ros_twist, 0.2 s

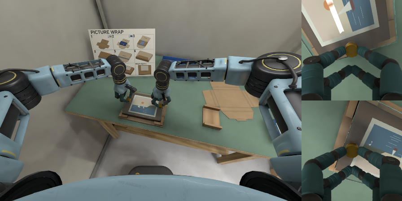R 474 -50 65, 0 0 -100, -15 99 0, 16, tips 19 -16 129, 19 16 131, -19 5 126, -19 -5 126. L 507 146 65, -1 0 -100, -84 54 0, 16, tips 19 15 130, 19 -17 130, -19 -4 126, -19 5 126. Base. Head 0 55. Camera 126 1 581, 57 0 -82, 0 -100 0

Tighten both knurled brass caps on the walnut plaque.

right_twist: {linear: {x: -0.011, y: -0.038, z: -0.001}, angular: {x: 0.01, y: 0.00, z: -2.19}}
right_gripper: {position: 0.001}
right_thumb: {thumb_x: 0.000, thumb_y: 0.000, thumb_z: 0.000}
right_index: {index_x: 0.000, index_y: 0.000, index_z: 0.000}
right_middle: {middle_x: 0.000, middle_y: 0.000, middle_z: 0.000}
right_ring: {ring_x: 0.000, ring_y: 0.000, ring_z: 0.000}
left_twist: {linear: {x: 0.020, y: -0.034, z: 0.004}, angular: {x: 0.00, y: 0.01, z: -2.18}}
left_gripper: {position: 0.001}
left_thumb: {thumb_x: 0.000, thumb_y: 0.000, thumb_z: 0.000}
left_index: {index_x: 0.000, index_y: 0.000, index_z: 0.000}
left_middle: {middle_x: 0.000, middle_y: 0.000, middle_z: 0.000}
left_ring: {ring_x: 0.000, ring_y: 0.000, ring_z: 0.000}
cmd_vel: {linear: {x: 0.000, y: 0.000}, angular: {z: 0.00}}
head: {pan: 0.00, tilt: 0.00}
